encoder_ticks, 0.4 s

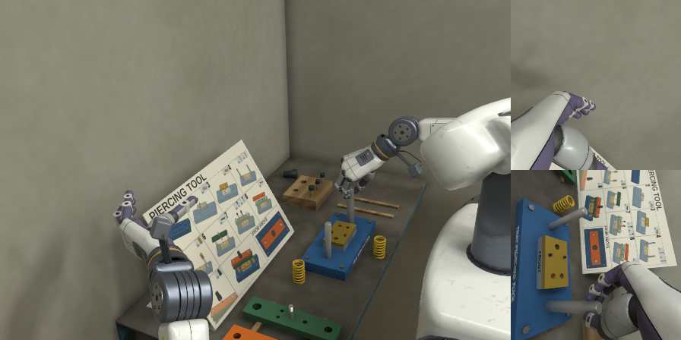R joints 61 109 -66 111 112 -41 -61, 434 -524 954, 33 -30 -89, 67 74 0, 12, tips 16 32 124, 24 59 125, 7 60 126, -10 43 56, -22 42 51. L joints 46 26 -24 120 36 -49 113, 586 46 1196, 28 -95 13, -96 -28 2, 96, tips 15 12 123, 21 -106 124, 4 -106 125, -13 -107 122, -28 -104 102. Torso joints 617. Base. Camera 43 628 1632, 46 -77 -45, -87 -48 -6
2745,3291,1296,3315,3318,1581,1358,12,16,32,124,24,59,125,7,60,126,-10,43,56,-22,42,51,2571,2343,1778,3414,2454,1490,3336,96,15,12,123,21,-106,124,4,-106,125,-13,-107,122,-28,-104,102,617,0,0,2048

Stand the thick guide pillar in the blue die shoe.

2740,3290,1280,3316,3317,1600,1351,0,16,51,118,22,51,122,6,49,122,-10,42,56,-21,41,51,2570,2344,1778,3415,2455,1491,3336,96,15,12,123,21,-106,124,4,-106,125,-13,-107,122,-28,-104,102,617,0,0,2048
